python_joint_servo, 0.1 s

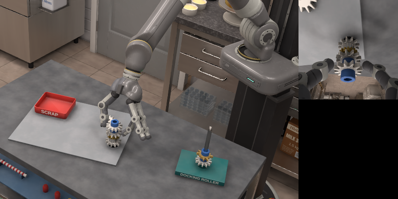R joints 18 36 10 106 27 20 -157, 706 -39 94, 44 18 -88, -38 93 0, 59, tips 0 -42 176, 30 117 164, 0 40 178, -30 122 159. Torso joints 840. Camera 1533 1015 1154, -56 -60 -57, -78 62 10
arm.servo_j([0.307, 0.621, 0.173, 1.851, 0.479, 0.350, -2.748])
arm.gripper.move(0.059)
arm.move_thumb(0.000, -0.042, 0.176)
arm.move_index(0.030, 0.117, 0.164)
arm.move_middle(0.000, 0.040, 0.178)
arm.move_ring(-0.030, 0.122, 0.159)
torso.move(0.840)

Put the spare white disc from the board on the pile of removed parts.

arm.servo_j([0.289, 0.552, 0.149, 1.844, 0.400, 0.432, -2.688])
arm.gripper.move(0.060)
arm.move_index(0.030, 0.122, 0.159)
arm.move_ring(-0.030, 0.125, 0.156)
